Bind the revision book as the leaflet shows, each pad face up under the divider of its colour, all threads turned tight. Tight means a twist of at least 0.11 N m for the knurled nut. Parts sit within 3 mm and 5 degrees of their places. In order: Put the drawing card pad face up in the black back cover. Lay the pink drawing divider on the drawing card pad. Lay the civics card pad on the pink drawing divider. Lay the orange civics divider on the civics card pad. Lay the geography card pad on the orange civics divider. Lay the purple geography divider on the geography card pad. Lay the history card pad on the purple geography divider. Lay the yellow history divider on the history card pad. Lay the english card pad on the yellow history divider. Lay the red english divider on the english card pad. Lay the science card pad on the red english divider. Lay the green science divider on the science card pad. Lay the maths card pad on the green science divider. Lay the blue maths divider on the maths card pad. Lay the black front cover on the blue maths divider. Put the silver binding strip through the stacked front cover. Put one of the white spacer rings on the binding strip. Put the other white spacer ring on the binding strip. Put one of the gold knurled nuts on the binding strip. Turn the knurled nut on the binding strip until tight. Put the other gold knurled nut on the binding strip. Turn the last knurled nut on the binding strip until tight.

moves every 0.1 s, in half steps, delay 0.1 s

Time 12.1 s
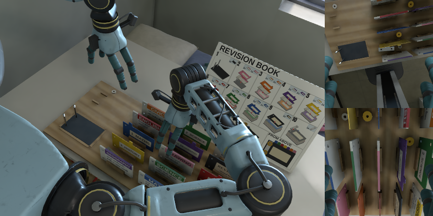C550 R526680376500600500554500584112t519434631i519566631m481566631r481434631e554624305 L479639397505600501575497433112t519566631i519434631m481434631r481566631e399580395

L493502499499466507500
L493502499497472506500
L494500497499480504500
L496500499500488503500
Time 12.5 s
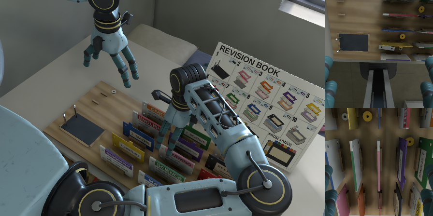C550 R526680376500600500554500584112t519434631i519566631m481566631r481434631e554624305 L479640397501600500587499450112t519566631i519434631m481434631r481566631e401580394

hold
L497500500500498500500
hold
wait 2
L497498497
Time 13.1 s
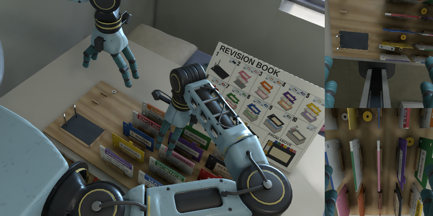C550 R526680377500600500554500584112t519434631i519566631m481566631r481434631e554624305 L479640397500600500588500453112t519566631i519434631m481434631r481566631e402580394

L494498497
hold
L494498497
hold
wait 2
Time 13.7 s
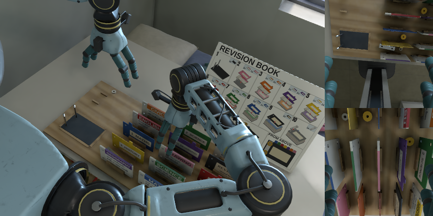C550 R526680376500600500554500584112t519434631i519566631m481566631r481434631e554624305 L478640397500600500588500453112t519566631i519434631m481434631r481566631e402579394

Le502514516
Le502534535
Le501556554
Le506570561
Le510576559
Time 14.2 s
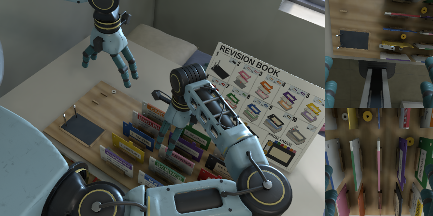C550 R526680376500600500554500584112t519434631i519566631m481566631r481434631e554624305 L478640397500600500588500453112t519566631i519434631m481434631r481566631e401584399

Rt500508500i500492500m500492500r500508500 L494502506503502500500t500492500i500508500m500508500r500492500e513572548
Rt500512500i500488500m500488500r500512500 L489510520511506503500t500488500i500512500m500512500r500488500e508548530
R497502497t500511500i500488500m500489500r500512500 L484520540523510505500t500489500i500512500m500512500r500488500
R496502499t500511500i500489500m500489500r500511500 L478530564537516508500t500489500i500511500m500511500r500489500
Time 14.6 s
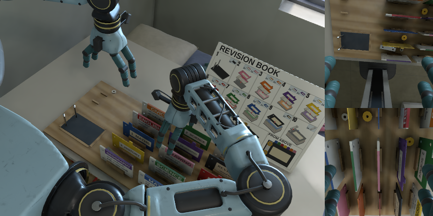C550 R526680377500600500554500584103t519441631i519560632m481560632r481440632e554624305 L478640398499600502588501452103t519559631i519440632m481440632r481560632e403595407

R496504499t500511500i500489500m500489500r500511500 L471538583547522509500t500489500i500511500m500511500r500489500
R497504500t500511500i500489500m500489500r500511500 L467542593554526510500t500489500i500511500m500511500r500489500
R497506500t500511500i500489500m500489500r500511500 L468544594557526510500t500489500i500511500m500511500r500489500
R497506500500498500500t500511500i500489500m500489500r500511500 L471542588558526511500t500489500i500511500m500511500r500489500
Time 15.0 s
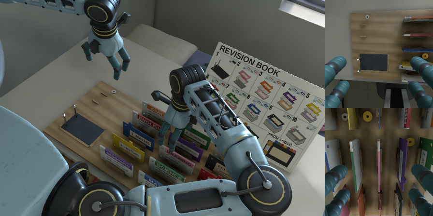C550 R526680376500600500554500584076t519455631i519547632m481547632r481453631e554625305 L474646412497596527581518445076t519545631i519453631m481453631r481547631e400596409

R499508499t500511500i500489500m500489500r500511500 L474538583558526511500t500489500i500511500m500511500r500489500
R499508499t500512500i500489500m500489500r500511500 L475534576558526511500t500488500i500511500m500511500r500489500
R499508499t500512500i500489500m500489500r500512500 L476530569557526510500t500488500i500512500m500512500r500488500
R497510500t500513500i500488500m500488500r500512500 L478528561557526510500t500487500i500512500m500512500r500488500
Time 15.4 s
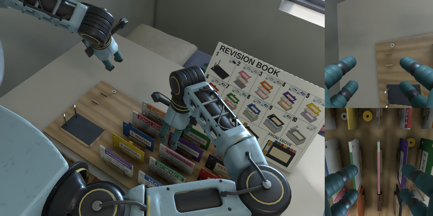C550 R526682377500600500553500585051t519468631i519535632m481535632r481465632e554625305 L470653428497581558571543443051t519532631i519465632m481465632r481535632e397596410

R496510499t500512499i500487499m500487499r500513499 L479526554557528510500t500488500i500513500m500513500r500487500
R496512499t500506499i500488499m500488499r500512499 L481524543557526513500t500494499i500512499m500512499r500488499e504512507
R497512497t500504500i500494500m500494500r500506500 L484522532557526513500t500496499i500506499m500506499r500494499e505528515
R499514499t500500501i500498500m500497500r500502500 L486522520558526511500t500497499i500503499m500503499r500497499e506544522
